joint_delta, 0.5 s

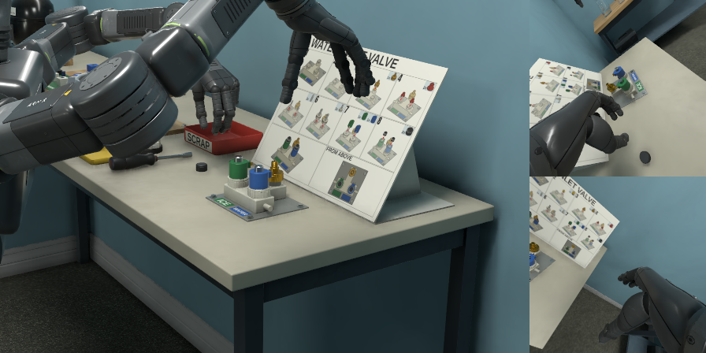R joints 125 48 -81 89 -85 84 -158, 541 -219 282, 0 0 -100, 92 38 0, 96, tips 15 -12 123, 21 106 124, 4 106 125, -13 107 122, -28 104 102. L joints 125 75 -103 116 114 -62 -20, 427 254 112, 0 -1 -100, -51 86 -1, 33, tips 15 -23 124, 24 -71 125, 6 -71 125, -10 -40 66, -21 -39 59. Torso joints 196. Camera 261 -1452 564, 15 94 -31, 99 -16 1

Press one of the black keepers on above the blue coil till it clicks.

R500499500499500500499500 L438597486502490508376501t500500500i500499500m500500500r500500499l500500500
